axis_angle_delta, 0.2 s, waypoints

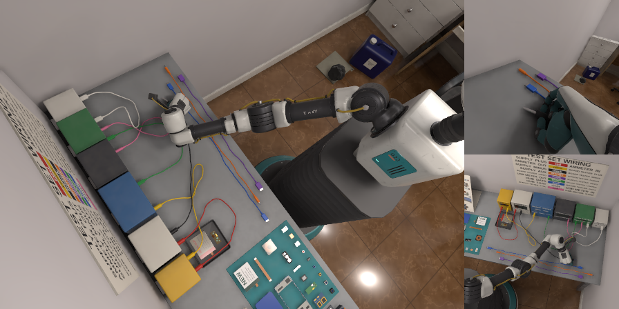R 327 -705 -4, 9 -42 -90, -98 -21 0, 1, tips 17 35 105, 20 58 108, 7 43 69, -10 40 61, -21 40 55. Base. Camera 679 -270 1118, -33 -9 -94, -71 68 18

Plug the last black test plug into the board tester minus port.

position: 0.0 0.0 -0.1; gripper: 0.0; thumb: 0.2 0.6 -0.2; index: 0.0 -0.8 -0.4; middle: 0.0 0.0 -0.3; ring: 0.0 0.0 -0.3; little: 0.0 0.0 -0.2
base: 0.0 0.0 0.0
